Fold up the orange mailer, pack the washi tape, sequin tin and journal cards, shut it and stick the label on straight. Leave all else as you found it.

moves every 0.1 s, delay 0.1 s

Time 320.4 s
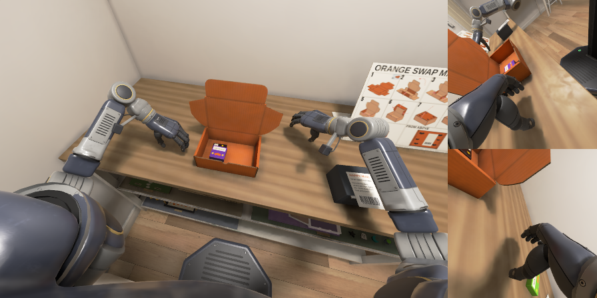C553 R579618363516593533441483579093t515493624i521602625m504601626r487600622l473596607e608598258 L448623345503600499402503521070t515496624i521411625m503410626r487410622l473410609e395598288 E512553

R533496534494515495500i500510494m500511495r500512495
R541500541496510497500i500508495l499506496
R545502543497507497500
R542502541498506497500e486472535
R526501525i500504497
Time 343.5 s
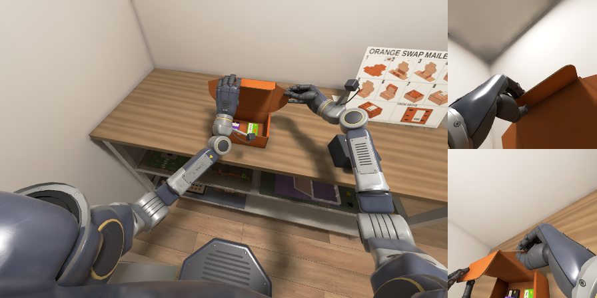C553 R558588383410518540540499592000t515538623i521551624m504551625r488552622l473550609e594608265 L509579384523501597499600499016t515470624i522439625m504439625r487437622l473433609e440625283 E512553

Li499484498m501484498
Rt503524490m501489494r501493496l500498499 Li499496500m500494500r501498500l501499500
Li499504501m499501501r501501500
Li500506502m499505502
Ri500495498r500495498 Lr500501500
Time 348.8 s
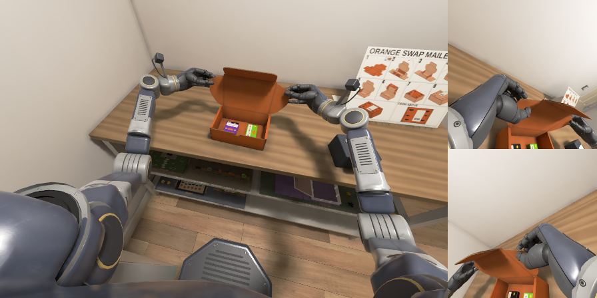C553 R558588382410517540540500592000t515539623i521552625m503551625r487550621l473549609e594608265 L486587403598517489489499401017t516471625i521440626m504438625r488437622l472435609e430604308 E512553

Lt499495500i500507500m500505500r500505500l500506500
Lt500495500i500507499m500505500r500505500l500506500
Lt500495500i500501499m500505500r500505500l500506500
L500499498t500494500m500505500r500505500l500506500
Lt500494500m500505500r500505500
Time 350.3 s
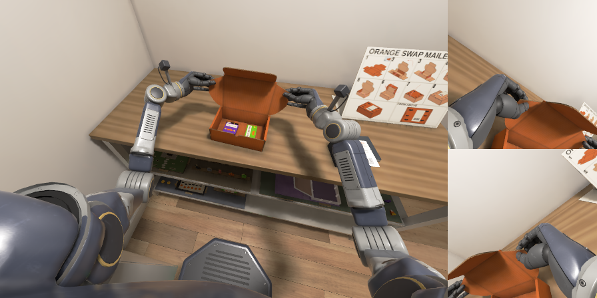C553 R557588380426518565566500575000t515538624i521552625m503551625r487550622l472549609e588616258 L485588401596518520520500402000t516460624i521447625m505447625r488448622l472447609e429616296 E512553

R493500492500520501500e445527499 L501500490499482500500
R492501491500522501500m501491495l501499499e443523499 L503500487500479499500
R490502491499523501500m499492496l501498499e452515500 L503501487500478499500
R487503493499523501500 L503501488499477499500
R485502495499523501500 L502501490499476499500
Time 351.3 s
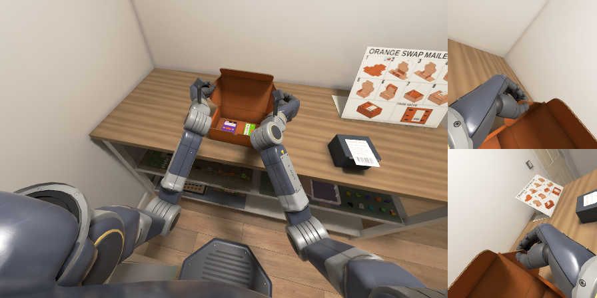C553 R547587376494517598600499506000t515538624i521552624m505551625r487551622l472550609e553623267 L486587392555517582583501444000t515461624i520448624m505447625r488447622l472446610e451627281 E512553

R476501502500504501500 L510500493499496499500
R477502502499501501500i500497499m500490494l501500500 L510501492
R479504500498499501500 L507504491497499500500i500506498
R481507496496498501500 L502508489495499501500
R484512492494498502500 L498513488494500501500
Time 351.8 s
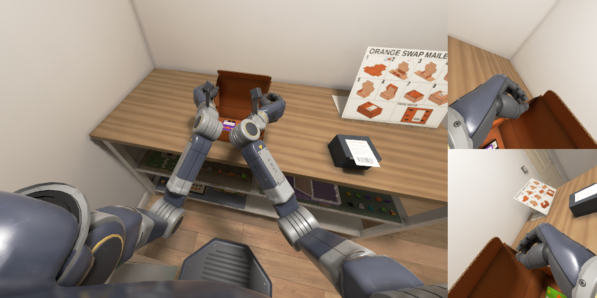C553 R537588376498519598600500502000t515537624i521552624m504552625r488549621l474549609e548621271 L488588388551520584586499448000t515460624i521447625m505447625r487448622l473449609e452628279 E512553

R485516490493497502500 L495517487493500501500
R486519490492497502500t501516494i500496499r500499500l499500500 L494520488492500502500
R487521491491497502500 L494522490492500502500
R488522493492498502500 L495523492492500502500
R490523494492498502500 L494524493492500502500
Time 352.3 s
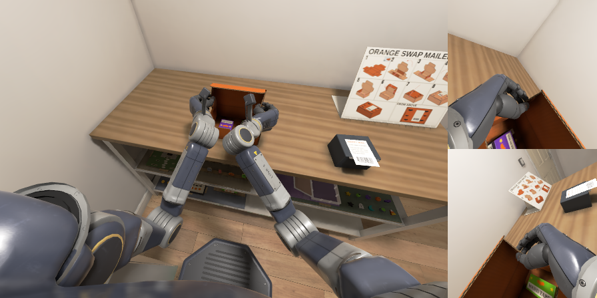C553 R532597370496529596600504503000t514538624i521554625m504552625r488548621l473549609e546623268 L484596382549529582586496450000t516460624i522446625m505446626r487449622l473449609e451630274 E512553

R493523495492497502500 L493524494492500502500
R495518496493498501500i499493498r500499500 L494519496493500501500i499508497m500506497
hold
hold
L501504500
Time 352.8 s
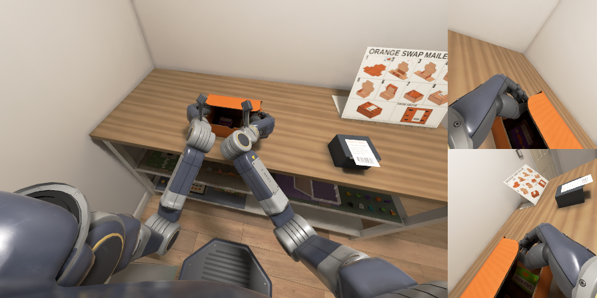C553 R531603368494536593600506504000t514538624i521553625m504551625r488547621l473549609e546624266 L481603380548535580587494451000t516460624i522447625m505446626r488450621l473449609e450631270 E512553

hold
R498502500 L500499499500500500500
hold
L501500500
hold
Lt500490497i499505498m500504498r500501500
Lt500498500i500501500m500501500r500501500
Lt500501500i500499500m500499500r500499500l500499500
Rt502516494r500499500 Lt500502500i500497500m500497500r500497500l500497500
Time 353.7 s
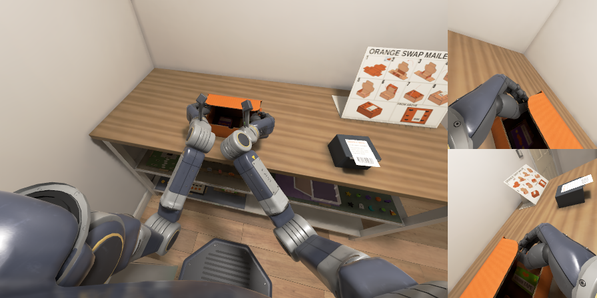C553 R531603368494536593600506504000t514538624i521553625m504551625r488547621l473549609e546624266 L481602380548535581587494451001t515462625i522446625m505445626r487450621l473449609e450631270 E512553

Lt500503500i500496500m500496500r500495500l500495500
Lt500506500i500494500m500493500r500491500l500492500
Lt500509500i500489500m500491499r500491500l499488500
Li500492500r500490500l500491500
Li499496500m500497499l500492500
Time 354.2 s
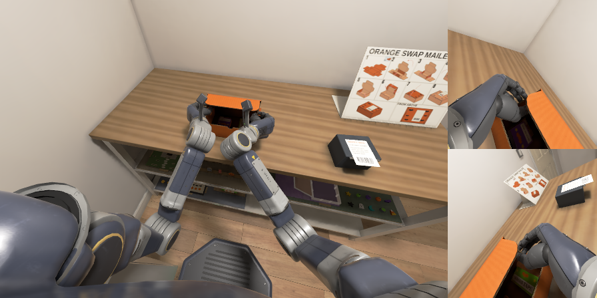C553 R530603368494536593600506505000t514538624i521553625m504551625r488546621l473549609e546624266 L481603380548535580587494451020t515470625i522435625m505435625r487438621l473436609e450631270 E512553

hold
L497500495500502499500
L492502484501507496500
L485502479501512495500
R499503499499499500500 L477497484498516497500
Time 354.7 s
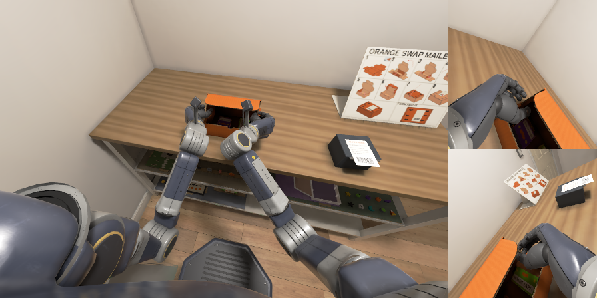C553 R530603368494536593600506505000t514538624i521553625m504551625r488546621l473549609e546624266 L478603374557533575581490442022t515472625i521434625m505435625r487435621l473432609e448632262 E512553

Rt503516494r500499500 L473493492495520500500
R499502500 L472491498494523503500
L476491500494521503500
L487493500497513502500
L497497499499505501500
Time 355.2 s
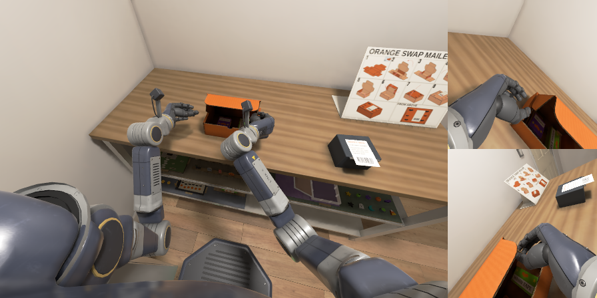C553 R530603368493536593600506505000t515538624i521553625m504551625r488545621l473549609e546624266 L466600372577540549558486420022t515472625i521434625m505435625r487435621l473432609e444631268 E512553

hold
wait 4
L501500499
hold
hold
L502489504497508507500t500502500i500499500m499498500r500498500l500498500
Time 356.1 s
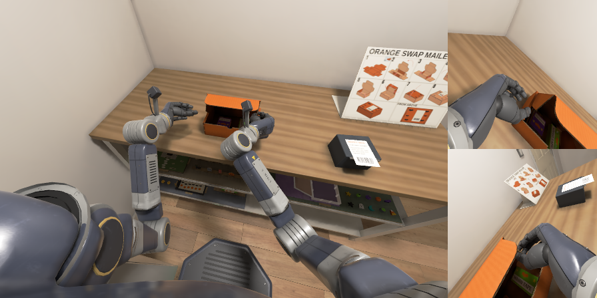C553 R530603368493536593600506505000t515538624i521553625m504551625r488545621l473549609e546624266 L466600372578540548557486419022t515472625i521434625m505435625r487435621l473432609e444631269 E512553

Rt505526488i499488494m501488493r501498499 L503479507493516515500t500510500i500490500m499490500r500490500l500490500
Rt507538479i498481491m501485491r501497498l500499500 L502475509492520517500t500518500i500482500m500483500r500483501l500482500
Rt507539478i498481490r501497498 L502475508492520517500t500524500i500476500m500478500r500478501l500481500
Rm504485491 L504475507492520518500t500520500i500481500m500480500r500483501l500485499
Rm502484491l501499500 L505475507492520518500m500488500r500487499
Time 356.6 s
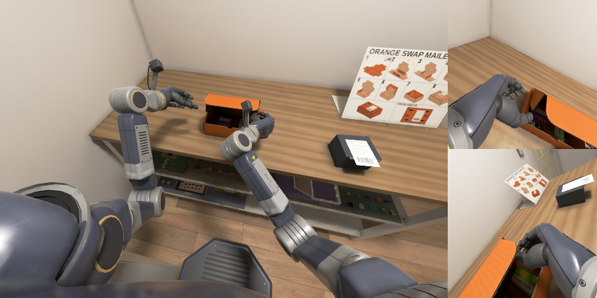C553 R530603368493536593600506505000t516539624i523552625m503550625r489542619l472548609e546624266 L468590375574565518534487407064t515492625i521413626m504414625r487414622l473412609e436616298 E512553

Ri497482491m502484490 L507477508492520517500l500495498
L512481508492519517500r500497499
L521488507492519518500
L529495506493518519500
L534498506493518519500
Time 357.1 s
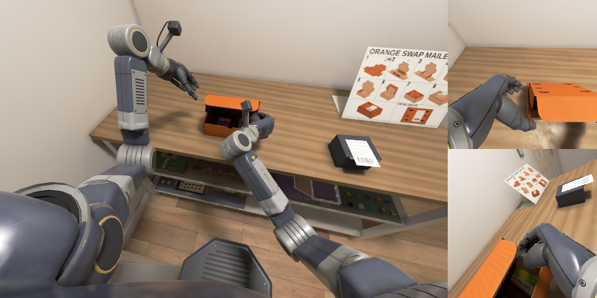C553 R530604368493536593600505505000t516539624i520552625m504551625r489542619l473547609e546624266 L474582378548586483503478402079t515501625i521406625m504406625r487405621l473407608e435592318 E512553

L534499506493518519500
L533500505493518518500
L533502504493518518500
L533502503492518519500
L531503501493517517500
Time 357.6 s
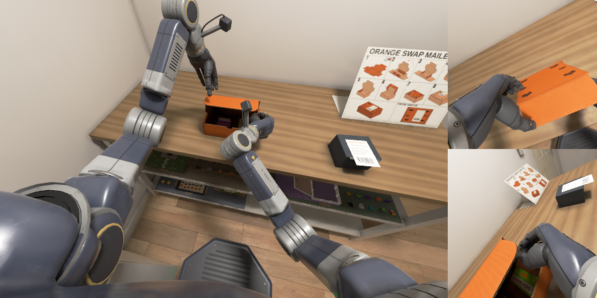C553 R530604368493536593600505505000t516539624i520552625m504551625r489542619l473547609e546624266 L490583380505591460481461410079t515501625i521406625m504406625r487405621l473407608e451570326 E512553

L524508498497511511500
Rt505538478i499481491m502483490 L518515496501504504500
L514519495
L513518494502500499500e500514498
L508511495
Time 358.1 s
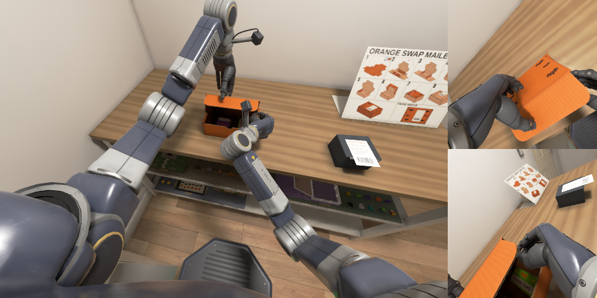C553 R530604368493536593600505505000t516539624i522552625m503551625r489542619l473547609e546624266 L501590379487589457475455414079t515501625i521406625m504406625r487405621l473407608e458570325 E512553

hold
hold
L500500499
Rt503530485i498486493m502487492
Rt501511496i499495498m501495498
Rt500499500i500501500m500501500r500501500l500501500
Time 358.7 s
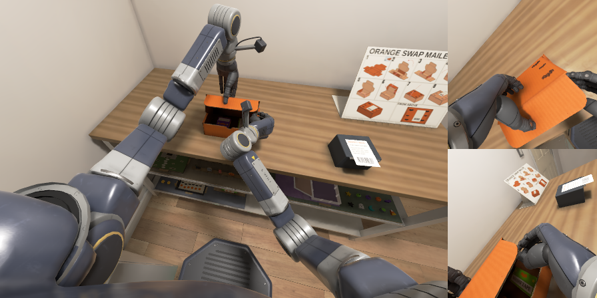C553 R530604368493537593600506505000t516538624i522552625m503551625r489542619l473547609e546624266 L502591378487590458474456414080t515501625i521406625m504406625r487405621l473407608e457571325 E512553

Rt500498500i500502500m500502500r500502500l500502500 Lt501499499
Rt500497500i500503500m499504500r500504500l500504500
Rt500497500i500504500m500504500r500505500l499505500
Rt500491500i500512500m500514500r499516502l499515501
Rt500493500i500513500m500514500l499515501 Ll499498499
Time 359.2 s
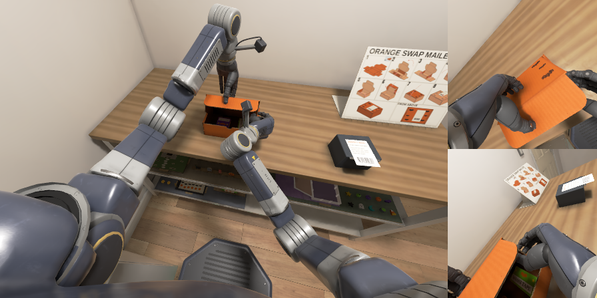C553 R530604368493537593600506505011t516533624i522558625m503558625r489550619l472554609e546624266 L502591378487590458474456414079t515501624i521406625m504406625r487405621l473406608e457571325 E512553

Ri499509500m501511500l500512500 Lt500500501
Ri499502500m501502500r499509501l500506500
R501499497501499501500i499498500m501498500
R502499486503493503500l500502500
R504499474505487504500t499500500
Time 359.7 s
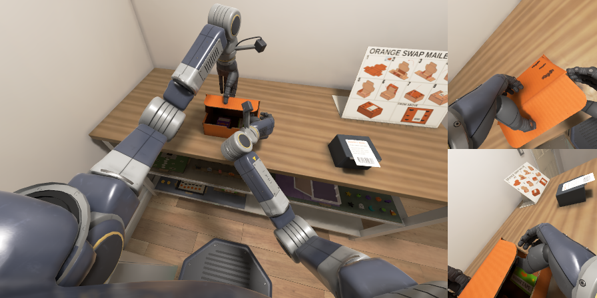C553 R530604365488535593599508510023t516528624i521565625m504566625r487565621l472567610e548626262 L502592378487590458474456414080t515501624i521406625m504406625r487405621l473408608e458571325 E512553

R512496473502482504500
R520493480497479502500 L500500498501500500500
R526491486493477501500 L500500499
R526491489492477500500
R516493493496485499500
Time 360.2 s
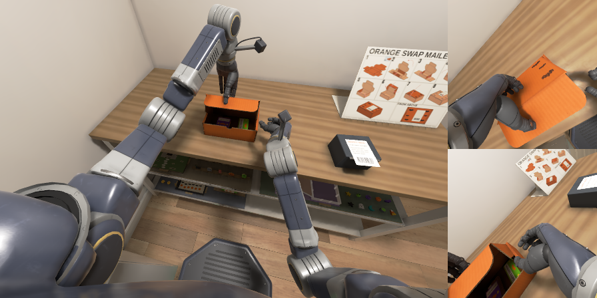C553 R539601355453539579588514545023t515528624i521565625m504566625r487566621l472568609e554631247 L502592378487590458474457414080t515501625i521406625m504406625r487405621l473408608e457571325 E512553

R504497496
Lt500499500
hold
hold
R500499500
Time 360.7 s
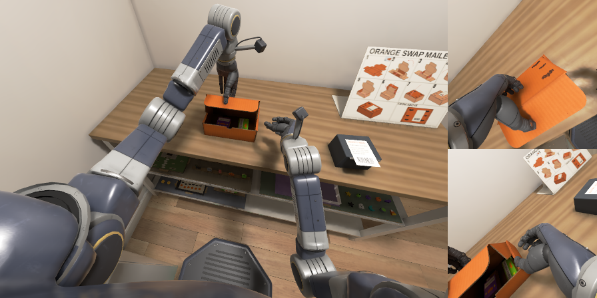C553 R540600354449540576586514550023t515528624i521565625m504566625r487566621l472568609e555631246 L502592378487590458474456414080t515501624i521406625m504406625r487405621l473408608e457571325 E512553

R507503507499494502500t500491500i500510500m500509500r500510500l500509500
R518509519498485505500t500483500i500518500m500518500r500516500l500518500
R528513527498478507500t500476500i500524500m500522500r500522500l499523498 Lt500499500
R533514530499476509500t500478500i500521500m500521500r501518501l500519497
R530514532499476510500r500514500
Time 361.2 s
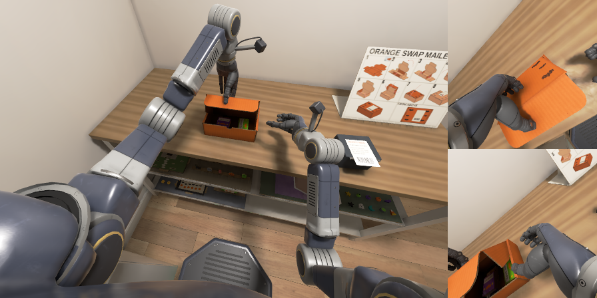C553 R549605364426536557566523571070t515505624i521590626m504589625r487588622l471592608e561628253 L502592378487590458474457414080t515501624i521406625m504406625r487405621l473408608e457571325 E512553

R521514536499477510500 Lt500498500
R510514539498479511500r500504499
R497514539497484511500
R489514538497487510500
R477512532497487508500
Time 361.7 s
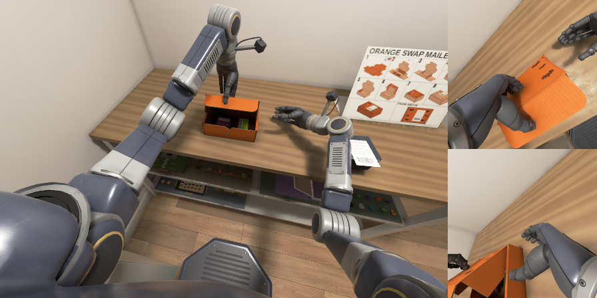C553 R552613384405520525531536588082t515498624i521595625m504595625r488596621l472596607e571615274 L502592378487590458474457414080t515501624i521406625m504406625r487405621l473408608e457571325 E512553

R461508524498484505500
R461504514499485502500
R479501505
hold
hold
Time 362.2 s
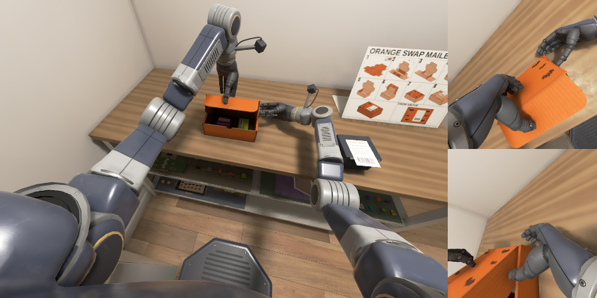C553 R539615390401515507512539591082t515498624i521595625m504595625r488596621l472596607e569605286 L502592378487590458474457414080t515501624i521406625m504406625r487405621l473408608e457571325 E512553

Lt500498501
R499499499 L500500499
hold
L499500499
hold
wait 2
